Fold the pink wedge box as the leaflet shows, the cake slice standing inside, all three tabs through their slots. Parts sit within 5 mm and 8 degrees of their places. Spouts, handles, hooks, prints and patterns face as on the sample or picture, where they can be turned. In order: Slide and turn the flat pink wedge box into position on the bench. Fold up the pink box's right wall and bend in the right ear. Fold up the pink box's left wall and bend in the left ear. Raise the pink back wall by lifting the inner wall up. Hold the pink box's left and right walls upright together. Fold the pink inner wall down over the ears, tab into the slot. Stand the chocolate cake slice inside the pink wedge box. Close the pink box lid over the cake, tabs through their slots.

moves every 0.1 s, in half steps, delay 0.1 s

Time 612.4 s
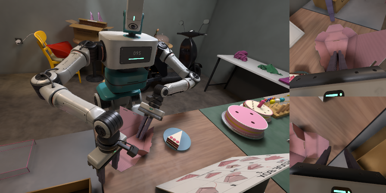C534 R486642322499600499448499415056e424575364 L514644371468577446414500552008e593594457

R499528499499496501500
R501518501
R503506500500500500500
hold
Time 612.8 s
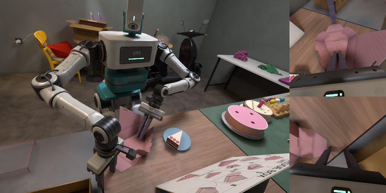C534 R485646322499600498453498412056e424577364 L514644371468577446414500551008e593594457

hold
R506506506
R507504513
R510504515
R507502510500502497500
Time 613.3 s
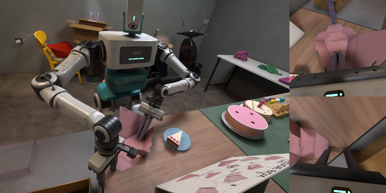C534 R486646323499600498453497412055e423577364 L514644371468577446414500552008e593594457

R504496504496502490500
R503486503490500482500
R503474506491504480500
R504468510496510484500
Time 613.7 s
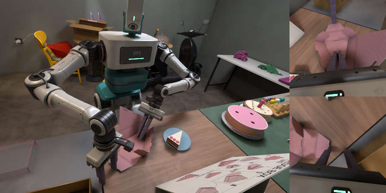C534 R486644324508599492452496412055e417577366 L514644371468577446414500552008e593594457

R506462514500512492500
R509458520503510497500
R514458525
R519460530506500503500
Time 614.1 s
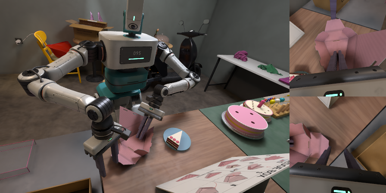C534 R488634328512599490445498416055e412574367 L514644371468577446414500552008e593594457

R523464534507498504500
R524468535509498506500
R526474539509496508500
R527480541507496510500
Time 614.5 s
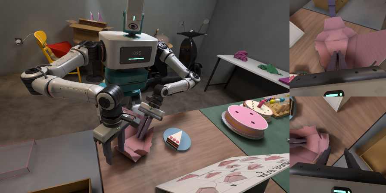C534 R493626336507600495447500415056e419571365 L514644371468577446414500552008e593594457

R529486542507498510500
R527492544507500510500
R526504539504500507500
R523516537504500501500
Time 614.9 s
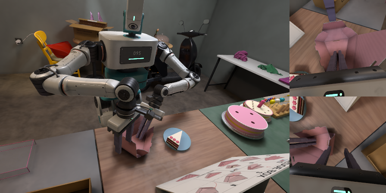C534 R498624344501600499448500414056e426570363 L514644371468577446414500552008e593594457

R519520530511500491500
R516520521521500484500
R510526513525500480500
R506530508525500477500
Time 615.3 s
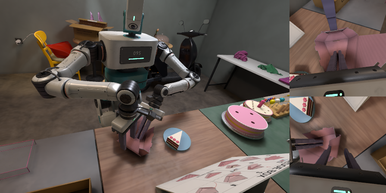C534 R502627351508599510449513415056e426573363 L514644371468577446414500552008e593594457

R503530506522502477500
R503532503520502477500
R500532500520500480500
R497530497518500487500
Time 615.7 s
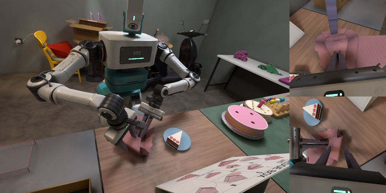C534 R504631353527592528454538420057e419579365 L514644371468577445414500552008e593594457

R497524497511500494500
hold
hold
hold
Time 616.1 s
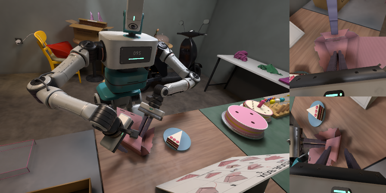C534 R504633353532588535456547423056e418582366 L514644371468577445414500552008e593594457

L501504501
L503482503
L510464515
L519460532496500501500
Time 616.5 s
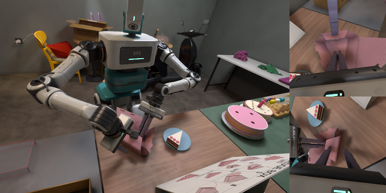C534 R503633353531588536456547423056e418582366 L515641372468578447414500551008e593593456

L530474549486500509500
L537488562479500513500
L540494568476502516500
L539496566473502516500e542510634
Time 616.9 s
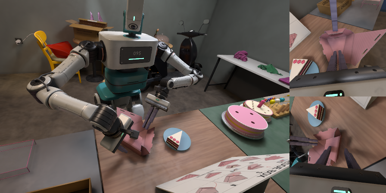C534 R504633353531588535456547423056e418582366 L522636384463569438414500551008e602593471

L536498563475500514500
L530498555479500513500
L522498538485500510500
L513500524492502506500
